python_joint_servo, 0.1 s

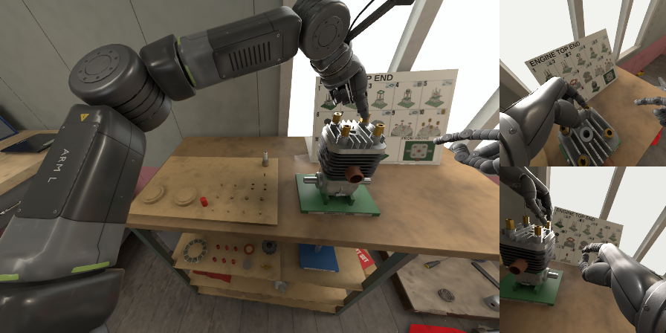R joints -18 117 38 122 -104 24 -110, 528 -193 179, 29 49 -82, 92 9 38, 0, tips 33 78 94, 29 110 121, 5 40 64, -10 38 59, -22 37 55. L joints 132 21 -99 79 100 -56 69, 606 -33 244, -2 -50 -87, -100 5 -1, 0, tips 16 -37 123, 17 -53 124, 7 -45 63, -10 -43 56, -22 -42 51. Torso joints 170. Base. Head 25 30. Camera 167 37 410, 68 37 -64, 41 -91 -8
right.servo_j([-0.313, 2.043, 0.660, 2.121, -1.817, 0.417, -1.925])
right.gripper.move(0.000)
right.move_thumb(0.033, 0.078, 0.094)
right.move_index(0.029, 0.110, 0.121)
right.move_middle(0.005, 0.040, 0.064)
right.move_ring(-0.010, 0.038, 0.059)
right.move_little(-0.022, 0.037, 0.055)
left.servo_j([2.303, 0.373, -1.720, 1.375, 1.738, -0.973, 1.203])
left.gripper.move(0.000)
left.move_thumb(0.016, -0.037, 0.123)
left.move_index(0.017, -0.053, 0.124)
left.move_middle(0.007, -0.045, 0.063)
left.move_ring(-0.010, -0.043, 0.056)
left.move_little(-0.022, -0.042, 0.051)
torso.move(0.170)
base.move(0.000, 0.000, 0.000)
head.move(0.436, 0.525)

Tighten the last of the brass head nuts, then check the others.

right.servo_j([-0.311, 2.043, 0.661, 2.123, -1.817, 0.418, -1.924])
right.move_thumb(0.032, 0.078, 0.094)
right.move_ring(-0.010, 0.037, 0.059)
left.servo_j([2.306, 0.376, -1.714, 1.371, 1.744, -0.985, 1.196])
left.move_thumb(0.015, -0.033, 0.123)
left.move_index(0.016, -0.060, 0.124)
left.move_middle(0.006, -0.045, 0.069)
left.move_ring(-0.010, -0.043, 0.063)
left.move_little(-0.021, -0.041, 0.055)
head.move(0.434, 0.525)
